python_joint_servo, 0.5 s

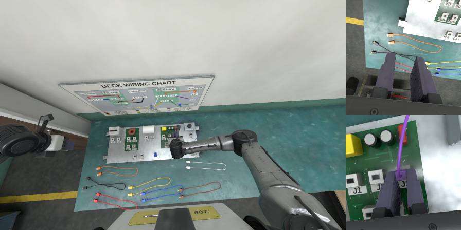R joints 40 21 -102 102 3 -80 101, 359 -29 57, 54 0 -84, 0 -100 0, 13. L joints 57 97 -75 132 81 -74 36, 300 449 337, 0 0 -100, 0 -100 0, 24. Torso joints 608. Base. Head -4 69. Camera 216 -4 851, 36 -2 -93, -6 -100 0
right.servo_j([0.699, 0.363, -1.780, 1.783, 0.054, -1.401, 1.757])
right.gripper.move(0.013)
left.servo_j([1.001, 1.699, -1.309, 2.300, 1.415, -1.296, 0.635])
left.gripper.move(0.024)
torso.move(0.608)
base.move(0.000, 0.000, 0.000)
head.move(-0.063, 1.201)

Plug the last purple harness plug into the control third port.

right.servo_j([0.686, 0.355, -1.781, 1.743, 0.052, -1.370, 1.757])
right.gripper.move(0.000)
left.servo_j([1.002, 1.700, -1.307, 2.300, 1.418, -1.298, 0.633])
